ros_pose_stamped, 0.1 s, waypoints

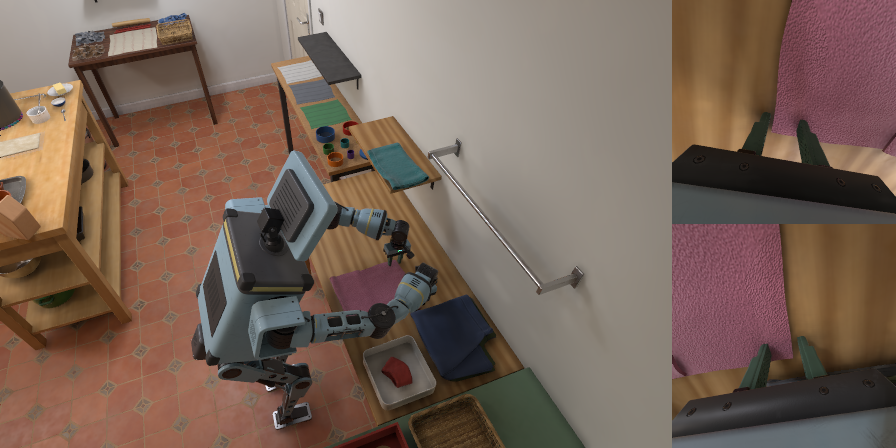R 639 -134 774, -6 2 -100, 100 0 -6, 38. L 640 104 774, -7 1 -100, -100 -1 7, 38. Base. Camera 50 -979 2349, 20 65 -73, 94 -33 -4
right_pose: {position: {x: 0.6394, y: -0.1340, z: 0.7740}, orientation: {x: -0.707, y: -0.707, z: 0.016, w: 0.028}}
right_gripper: {position: 0.0383}
left_pose: {position: {x: 0.6404, y: 0.1040, z: 0.7741}, orientation: {x: 0.710, y: -0.703, z: -0.028, w: 0.022}}
left_gripper: {position: 0.0381}
base: {forward: 0.0000, left: 0.0000, turn_left: 0.000}

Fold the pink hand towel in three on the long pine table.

right_pose: {position: {x: 0.6388, y: -0.1342, z: 0.7718}, orientation: {x: -0.707, y: -0.706, z: 0.019, w: 0.031}}
right_gripper: {position: 0.0323}
left_pose: {position: {x: 0.6399, y: 0.1041, z: 0.7716}, orientation: {x: 0.710, y: -0.703, z: -0.032, w: 0.026}}
left_gripper: {position: 0.0321}
base: {forward: 0.0002, left: 0.0000, turn_left: 0.000}
